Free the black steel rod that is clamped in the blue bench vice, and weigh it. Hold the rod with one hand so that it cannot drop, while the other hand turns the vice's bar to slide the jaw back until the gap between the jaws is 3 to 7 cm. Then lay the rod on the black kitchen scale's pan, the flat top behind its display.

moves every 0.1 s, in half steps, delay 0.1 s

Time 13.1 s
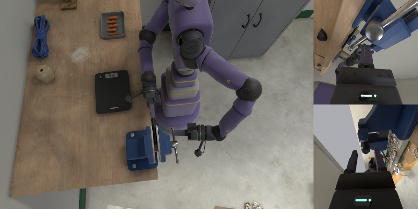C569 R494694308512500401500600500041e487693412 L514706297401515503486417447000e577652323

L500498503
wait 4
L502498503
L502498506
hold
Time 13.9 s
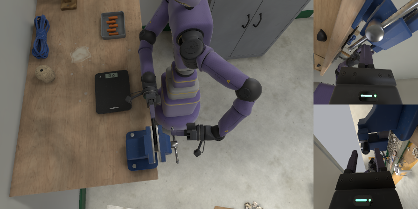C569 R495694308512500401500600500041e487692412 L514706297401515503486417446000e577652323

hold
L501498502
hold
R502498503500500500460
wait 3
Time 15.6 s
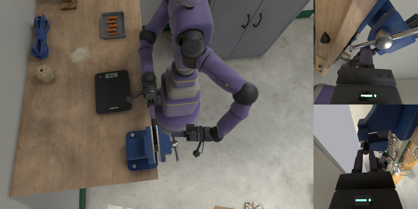C569 R495694308512500401501600500015e487692412 L514713296401513503487416447000e576657322

L510550438e493606511
R502498503 L512522419e475580497
L513490410e462544481
L511452427e478504482
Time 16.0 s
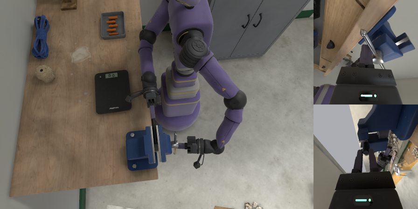C569 R495694308512500401500600500015e487692411 L516719284401514505486416447000e574675322

L507424451e500466487
L504412492
L498408530
R502496509 L495436568
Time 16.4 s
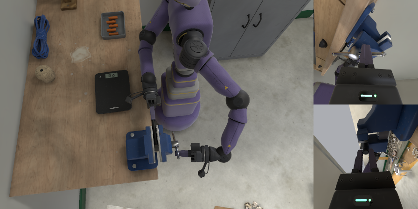C569 R495695307512500401500600500015e487692411 L517705277401516504485417446000e574669321

L492464593e542458546
L493504597e522474528
R503494510 L495538591e504496505
L500570554e483522478
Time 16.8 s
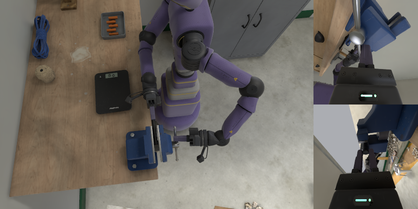C569 R495694308512500401500600500015e487693412 L515703292401515502486416447000e583659331

R502498503e504498486 L504590515e467552462
R503500498e504492489 L509582467
Re505490491 L510560433e454574468
R503500498 L512526416e454558471
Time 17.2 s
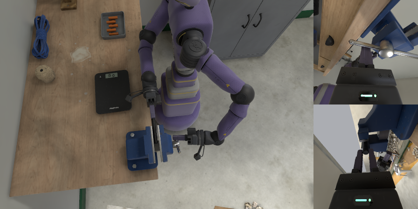C569 R495694309512500401500600500015e487693412 L516718292401513504487416447000e578668325

L513490410e454524468
R502498499 L510452426e472486471
L507424451e498456488
L502410493
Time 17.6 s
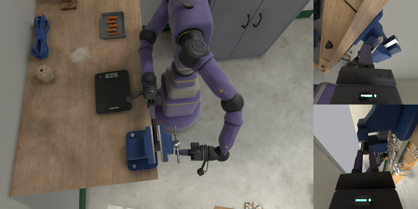C569 R495695308512500401500600500015e488692411 L518714277401516505484417447000e570674319

L498408532
L496436569
L492464593
R503496510 L493504597e521478527
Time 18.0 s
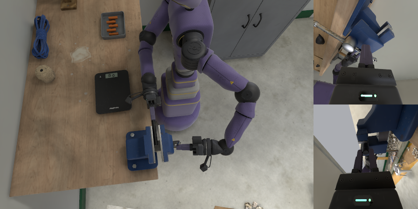C569 R495695307512500401500600500015e487693412 L518701283401516502485417447000e579660325

L494538589e498494497
R502496509 L498570552e481526477
L503590513
L508582465
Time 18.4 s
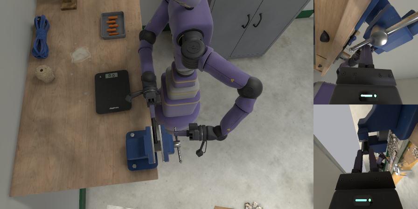C569 R495694309512500401500600500015e487694412 L517711297401514502487416447000e582659328

L512560432e463586479
L514524415e462572481
L515490409e456540471
L511452424
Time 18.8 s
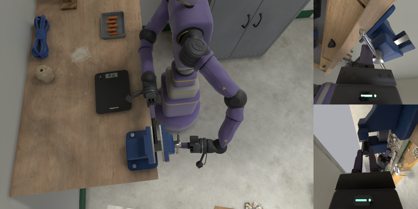C569 R495694309511500401500600500015e488692411 L519719284401514505486416447000e574675323

L507424454
R502496506 L503410495
L498410532
L495436571
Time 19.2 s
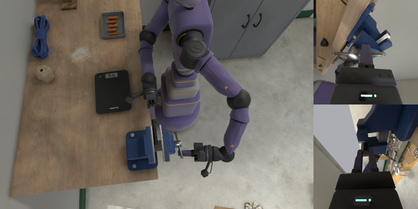C569 R495695307512500401500600500015e488692411 L520705277401516504485417446000e574668321

R502494509 L492464593e540452547
L493506597e517474522
L494542589e500498500
L500572551e485538478
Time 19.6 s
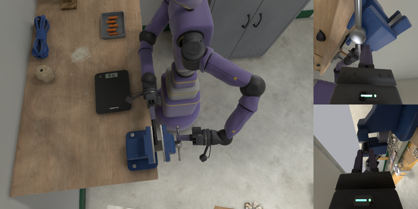C569 R495694308512500401500600500015e487693412 L518703293401515502487416447000e583657330

L504590512
R503500498 L508580465
L512560432e458580472
L513524413e457568475
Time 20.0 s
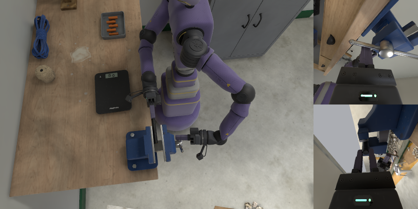C569 R495694309511500401500600500015e488692412 L519718293401513504487416447000e579667326

L512488409e458540472
L510450426e479504481
R503498500 L507426451e501472489
L503440475e506474495
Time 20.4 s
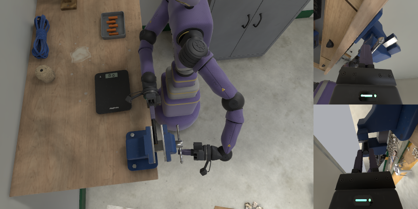C569 R495695308512500401500600500015e488692411 L521714277401515505484417447000e572676322

L501470492
hold
R502496506
L501496504
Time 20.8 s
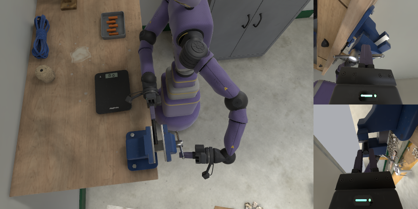C569 R495694308512500401500600500015e487693412 L521708275401515504485417447000e573672321

hold
hold
R503496513 L522494503
R504492527 L545490502
R505488542 L561488503
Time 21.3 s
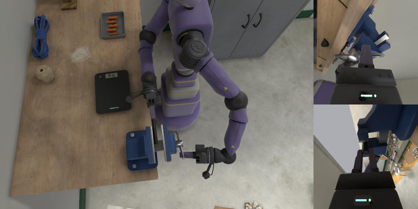C569 R495694309512500401500600500015e487693412 L523708274401515503486417447000e574672322

R504486550e500528538 L565488502
R502480557 L544492504
R500474561500500500500
R487466564507508499500
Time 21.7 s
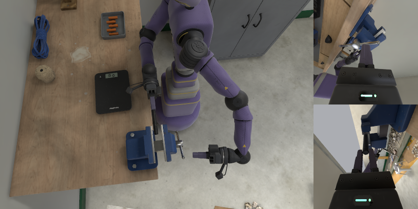C569 R495691319511500401500600500015e487700422 L535706274401515503486417446000e574673322

R471460564514516499500
R451470557518520496500
R433486548520522497500
R423498541523524497500
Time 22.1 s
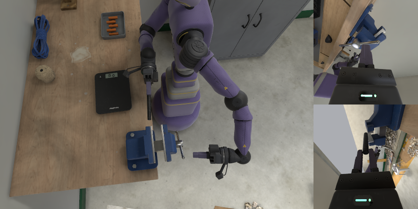C569 R488685332502511401502599511015e486703431 L535706274401515504486417447000e574673322

R419506539523526497500
R417512538523526497500
R420516538523524497500e468470518
R423518538523524497500e469468519
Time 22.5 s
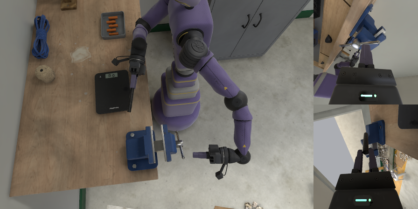C569 R471686341484529406508596528015e480699435 L535706274401515504486417447000e574673322

R429518539520522497500
R440520537519520498500
R453524537514518499500
R465524533510512500500
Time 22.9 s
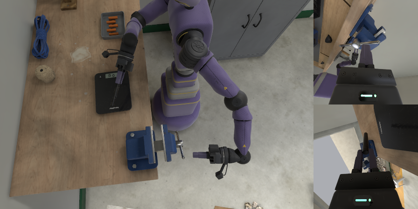C569 R455691348470544415516590541015e475693440 L535706274401515503486417447000e574673322

R475520530507508499500
R487510518
hold
hold
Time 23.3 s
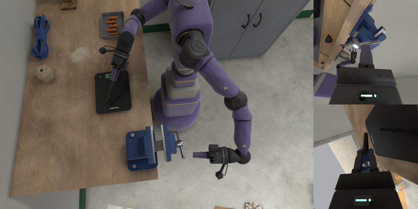C569 R449696354465549420519587546015e475693443 L535706274401515503486417447000e574673322

hold
R502510503
R501524504
R501524504
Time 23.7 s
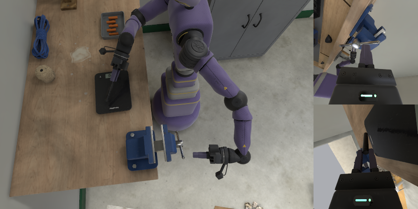C569 R449698354465550420519587546015e475694443 L535706274401515503486417447000e574673322

R501518504496504495500
R502510503484522467500
R502502503471540434500
R501498502465548421500
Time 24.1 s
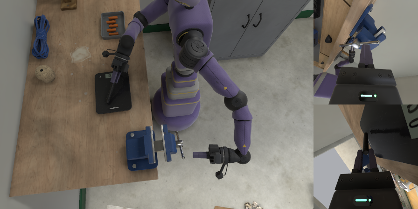C569 R449702354465549420540585535015e478697443 L535706274401515503486417447000e574673322

R501496502464550419500
R502496503464552419500
R504498502464552419500
R501498502462552420500
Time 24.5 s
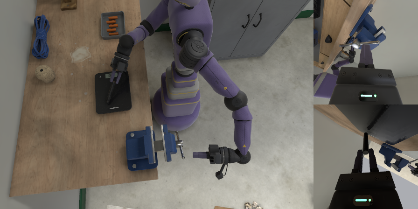C569 R449701354465550421588546491015e486705437 L535706274401515503486417447000e574673322

R502502503466548425500
R506516511480528455500e524514491
R508532517492510486500e515514519
R508542517
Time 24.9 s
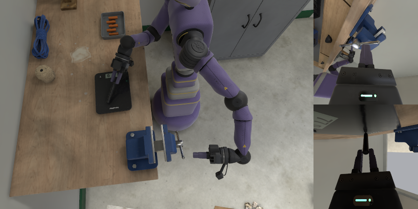C569 R449704355465549420592501460015e494709432 L535706274401515503486417447000e574673322

R504542512
R503534508
R504526505502500499500
R502516503
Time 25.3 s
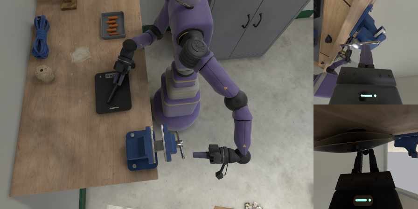C569 R450712357465549420592501460015e497712436 L535706274401515503486417447000e574673322

R501508502
hold
hold
hold
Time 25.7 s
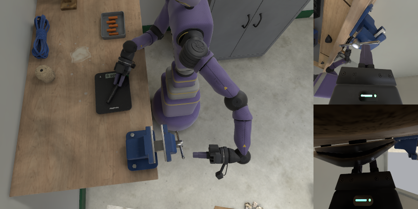C569 R450714357465549420592500460015e498712437 L535706274401515503486417447000e574673322

hold
hold
R501498504
hold
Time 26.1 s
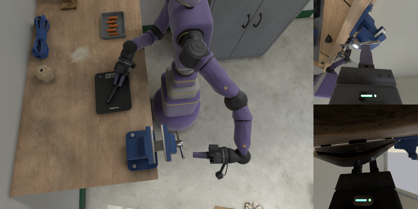C569 R450714357465549420592500460015e498712437 L535706274401515503486417447000e574673322

hold
hold
R502498503500500500517
hold
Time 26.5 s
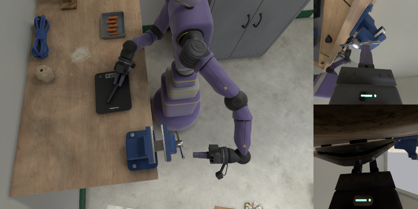C569 R450714358465549420592500460015e498712437 L535706274401515503486417447000e574673322

hold
hold
R505488506
R507470515
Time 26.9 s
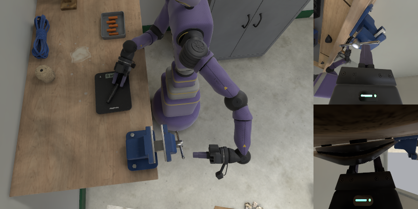C569 R450714358465549420592500460032e498712437 L535706274401515503486417447000e574673322

R512454528
R518444539
R522438547
R525436554
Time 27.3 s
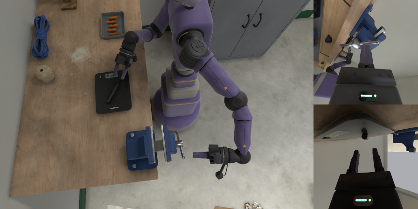C569 R453704364465549420592500460032e497712439 L535706274401515503486417447000e574673322

R520450545
R510476523
hold
hold
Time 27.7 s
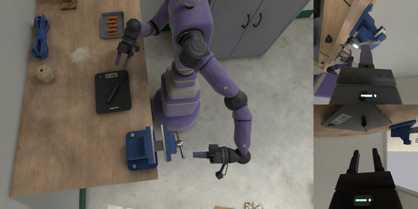C569 R456696371465549420592500460032e494711443 L535706274401515503486417447000e574673322

hold
hold
hold
hold
